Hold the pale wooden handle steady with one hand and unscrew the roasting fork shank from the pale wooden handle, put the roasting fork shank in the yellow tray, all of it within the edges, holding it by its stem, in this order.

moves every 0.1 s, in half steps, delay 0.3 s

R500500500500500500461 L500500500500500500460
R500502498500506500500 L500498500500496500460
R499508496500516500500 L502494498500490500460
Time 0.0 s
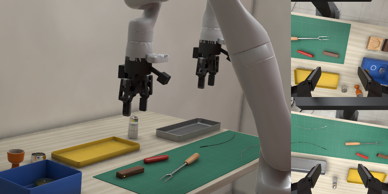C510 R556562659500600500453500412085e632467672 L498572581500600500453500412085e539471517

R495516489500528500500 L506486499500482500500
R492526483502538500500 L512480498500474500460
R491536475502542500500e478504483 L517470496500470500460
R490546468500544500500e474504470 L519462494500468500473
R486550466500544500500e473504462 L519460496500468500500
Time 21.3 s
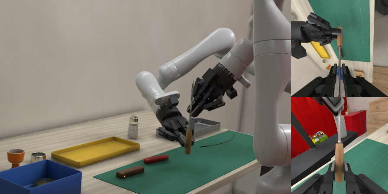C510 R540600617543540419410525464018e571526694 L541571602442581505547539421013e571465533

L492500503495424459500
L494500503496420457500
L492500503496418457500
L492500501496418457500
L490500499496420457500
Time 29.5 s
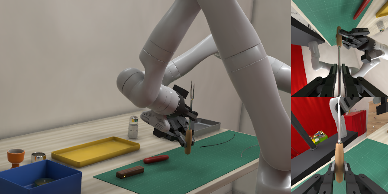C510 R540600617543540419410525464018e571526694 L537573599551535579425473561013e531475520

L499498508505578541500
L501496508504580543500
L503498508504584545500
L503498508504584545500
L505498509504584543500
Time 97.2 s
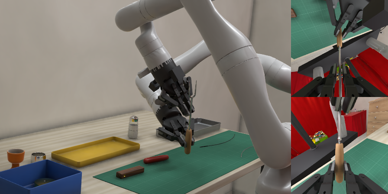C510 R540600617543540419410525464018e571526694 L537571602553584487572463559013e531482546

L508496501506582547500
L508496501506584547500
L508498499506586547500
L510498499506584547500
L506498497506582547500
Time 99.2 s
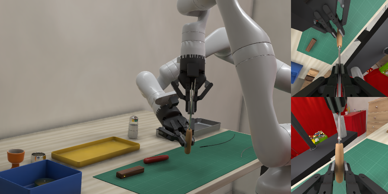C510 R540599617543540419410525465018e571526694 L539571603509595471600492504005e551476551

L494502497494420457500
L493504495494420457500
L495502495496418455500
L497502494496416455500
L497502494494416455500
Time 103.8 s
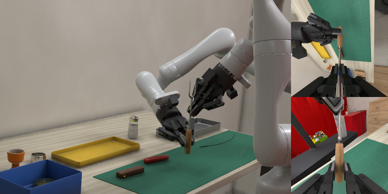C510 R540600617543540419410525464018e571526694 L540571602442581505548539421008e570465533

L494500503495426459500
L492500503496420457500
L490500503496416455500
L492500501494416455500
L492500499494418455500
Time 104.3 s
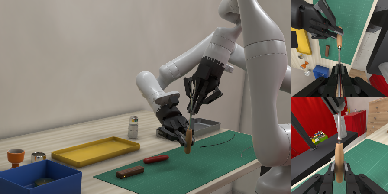C510 R540599617543540419410524464018e571526694 L540571603472593479589517457005e563470544

L492500499496418457500
L492500497496418457500
L492500497494418455500
L493500495494418455500
L495500493496418455500
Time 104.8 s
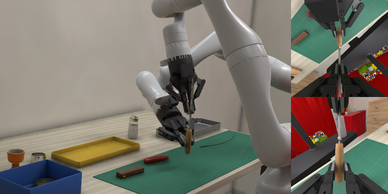C510 R540599617543540419410525465018e571526694 L538571603532592475592477533005e543479552

L495500493496418455500
L495500493494416455500
L497500494494416455500
L499498492494418455500
L499498492496420457500
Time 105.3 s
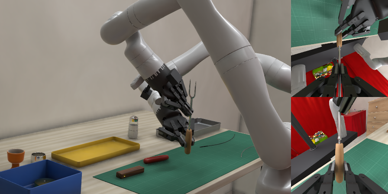C510 R540600617543540419410525465018e571526694 L537572602572568514528453584005e528482541

L499498492495424459500
L501498494495426459500
L501498494495430461500e514484439
L501498494496442469500e513486445
L499498494497460477500
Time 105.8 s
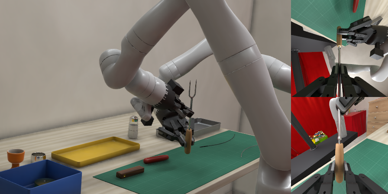C510 R540599617543540419410525464018e571526694 L537572600563541566446463575005e527478523

L499498496498478488500
hold
hold
hold
L500500500
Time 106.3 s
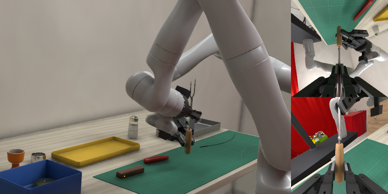C510 R540599616543540419410525464018e571526694 L538572599541532586415480548005e531475513

hold
hold
hold
L498498498500500500510
L498498498500500500507
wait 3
L500500500
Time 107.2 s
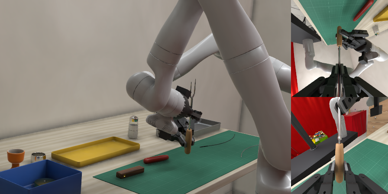C510 R540599616543540419410525464018e571526694 L538573599541532585415480548005e531475513

hold
L498500502501510504500
L496498501502524512500
L494498501503544523500e489510535
L497498504504560533500e485514552
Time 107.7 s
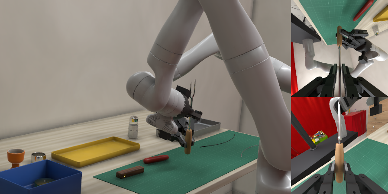C510 R540600617543540419410525464018e571526694 L538572599541532585415479549013e531475513

L497500506503570537500
L499498508505576539500
L499498508505578541500
L501498508504580543500
L503498508504582543500
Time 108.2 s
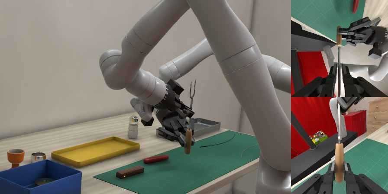C510 R540600617543540419410525464018e571526694 L536572600568545559457459581013e528478522

L503498508504582543500
L505500509504582543500
L507498509504582545500
L507498507504582545500
L507498505504582545500
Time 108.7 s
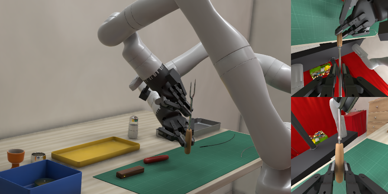C510 R540600617543540419410525464018e571526694 L536571601569572507540454579013e527482539

L509498505504582545500
L510498503506582545500
L508500501506582545500
L508500499504582545500
L510498499506584547500
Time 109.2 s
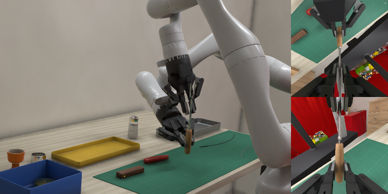C510 R540600617543540419410525464018e571526694 L538571603530592475593478530013e541480552

L508498497506586547500
L508500497506584545500
L506502497506580543487
L506500497507566537500
L506500497505548527500
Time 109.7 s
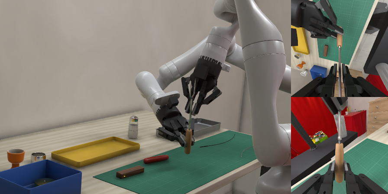C510 R540600617543540419410525464018e571526694 L540571603465592482582522448013e561470545

L504500497501518508500
L500498498499486492500
L496498503497458477500
L496498503496438467500
L494498503495426461500
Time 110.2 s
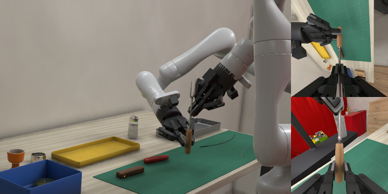C510 R540599617543540419410525464018e571526694 L541571602443582504549538422005e570465533

L494498501496420457500
L492500503496416455500
L490500501494416455500
L490500501494418457500
L492500499494418457500
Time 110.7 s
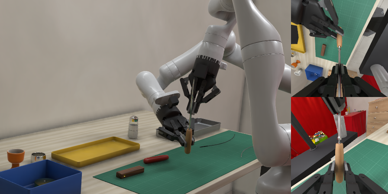C510 R540599617543540419410525464018e571526694 L540571603481595475594511469005e560471546

L492500497496418457500
L493500495496418457500
L493500495496418455500
L493500495494418455500
L495500493494418455500
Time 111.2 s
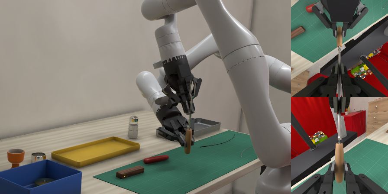C510 R540599617543540419410525465018e571526694 L538571603540589479585472544005e540480552

L497500492494418455500
L497500492494416455500
L499498492496418455500
L499498492496420457500
L501498492494424457500
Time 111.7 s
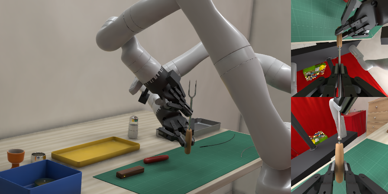C510 R540600617543540419410525465018e571526694 L537572601574564523514453587005e527482538

L501498492495428459500
L501500492495430463500e521480448
L503500494496438469500e522482453
L505500495497454475500e521486466
L503500496498472486500
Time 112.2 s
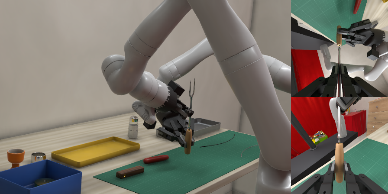C510 R540600617543540419410525464018e571526694 L537572600559538571437467570005e528477522

L500500498499488494500
hold
hold
L500498500
L499494496
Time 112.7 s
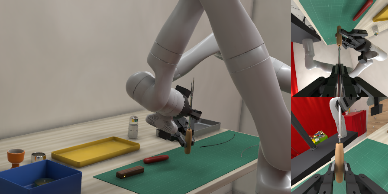C510 R540600617543540419410525464018e571526694 L537572599541532586415480548005e532474514

R500500500502500500500 L497486494
R502500502508502499500 L491474491501502506500
R503502504516504500500 L483466494504508517500
R505502511528508502500 L460472515511516538500
R504502519536510501500 L436488540519526557500
R507500525538512501500 L424500559522532565500
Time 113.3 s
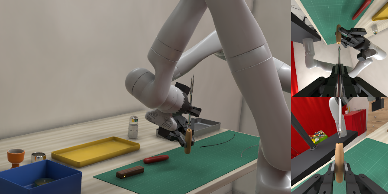C510 R540600617543541420410526465018e572525694 L537569598540532586415478548005e535473513

R510502530538512501500 L417508566521532567500
R512502532536512503500 L416510570521534567500
R512502534536514503500 L412514571523536568500
R513504536536516505500 L414516571524538566500
R514504534536516505500 L414518571522538565500
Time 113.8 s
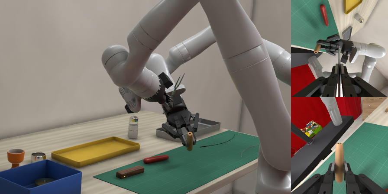C510 R542600622536565433407534483018e580506686 L519566608542541581452434558005e531475517

R514504534536516505500 L416520572522538563500
R512506534535516507500 L418524572524540564500
R510512530535516509500 L421532566522542559500
R509518525533516508500 L425538563521542555500
R506522519531516508500 L434550556521542553500
